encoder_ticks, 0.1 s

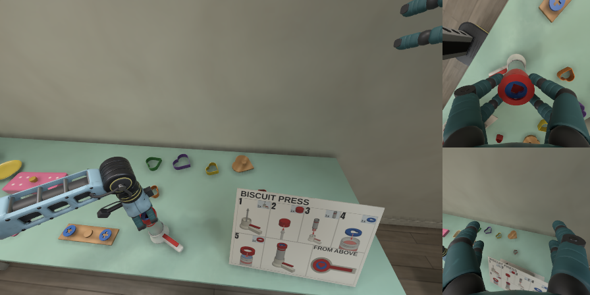R joints 82 74 -13 122 -87 98 -54, 400 -301 683, 84 23 -50, 22 -97 -9, 112, tips 19 -66 131, 19 66 131, -19 66 131, -19 -66 131. L joints 50 66 -70 123 -112 84 89, 372 243 177, 0 0 -100, 83 56 0, 38, tips 19 27 130, 19 -28 130, -19 -28 130, -19 27 130. Torso joints 829. Base. Head 0 45. Camera 131 -2 732, 71 0 -71, 0 -100 0
2977,2886,1900,3431,1060,3167,1434,112,19,-66,131,19,66,131,-19,66,131,-19,-66,131,2615,2804,1256,3449,777,3007,3057,38,19,27,130,19,-28,130,-19,-28,130,-19,27,130,829,0,0,2048,2047,2560

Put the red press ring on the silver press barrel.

2983,2879,1895,3428,1056,3171,1434,112,19,-66,131,19,66,131,-19,66,131,-19,-66,131,2634,2800,1226,3442,773,2996,2606,23,18,4,122,20,8,115,-18,9,114,-18,-9,115,828,0,0,2048,2046,2560
